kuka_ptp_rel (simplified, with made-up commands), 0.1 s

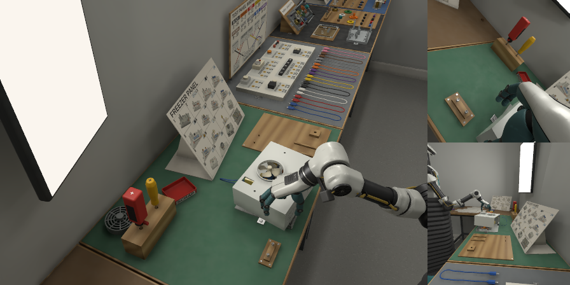R joints 20 3 100 -3 -83 9, 532 -262 120, 0 0 -100, 99 -17 0, 70, tips 15 4 124, 24 90 125, 6 90 125, -10 40 66, -21 39 60. Torso joints 448. Base. Camera 736 376 927, -2 -76 -64, -100 5 -3

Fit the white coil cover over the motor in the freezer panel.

PTP_REL {A1 -0.01, A2 0.96, A3 1.25, A4 -1.87, A5 -1.80, A6 2.63}
GRIP(72.6)
